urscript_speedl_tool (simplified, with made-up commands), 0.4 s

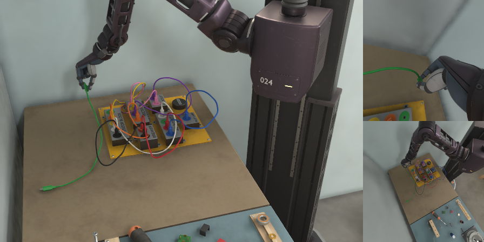R -315 703 1291, -6 98 -20, -96 0 27, 2, tips 13 29 104, 13 50 106, 6 38 53, -9 36 47, -18 35 43. Base. Camera 829, -1 55 84, 100 1 0

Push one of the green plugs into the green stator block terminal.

speedl(in_tool([-0.026, -0.076, -0.010, -0.01, 0.67, 0.03]), a=5)
rq_move(255)
set_thumb([0.000, -0.002, 0.001])
set_index([0.001, 0.002, 0.002])
set_middle([0.000, 0.000, 0.000])
set_ring([0.000, 0.000, 0.000])
set_little([0.000, 0.000, 0.000])
set_base([0.000, 0.000, 0.000])
